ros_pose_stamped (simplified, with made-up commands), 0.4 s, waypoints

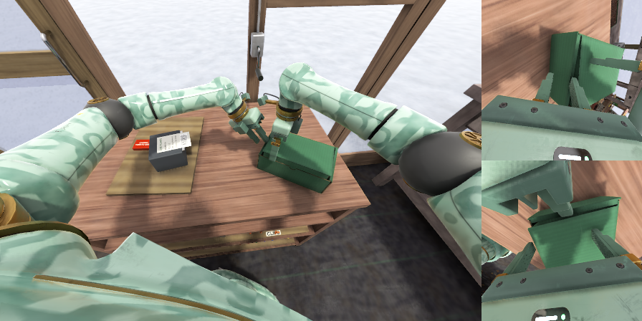R 560 45 101, -3 0 -100, 100 -8 -3, 110. L 585 113 81, 10 -60 -79, -18 -80 58, 33. Base. Camera 169 28 501, 56 22 -80, 37 -93 0
right_pose: {position: {x: 0.5597, y: 0.0451, z: 0.1014}, orientation: {x: -0.734, y: -0.679, z: 0.011, w: 0.012}}
right_gripper: {position: 0.1100}
left_pose: {position: {x: 0.5846, y: 0.1131, z: 0.0808}, orientation: {x: 0.944, y: -0.068, z: 0.078, w: 0.312}}
left_gripper: {position: 0.0329}
base: {forward: 0.0000, left: 0.0000, turn_left: 0.000}

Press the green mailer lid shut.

right_pose: {position: {x: 0.5564, y: 0.0447, z: 0.1308}, orientation: {x: -0.734, y: -0.679, z: 0.019, w: 0.020}}
left_pose: {position: {x: 0.5845, y: 0.1149, z: 0.0784}, orientation: {x: 0.949, y: -0.069, z: 0.076, w: 0.299}}
left_gripper: {position: 0.0280}
base: {forward: -0.0001, left: -0.0001, turn_left: 0.000}
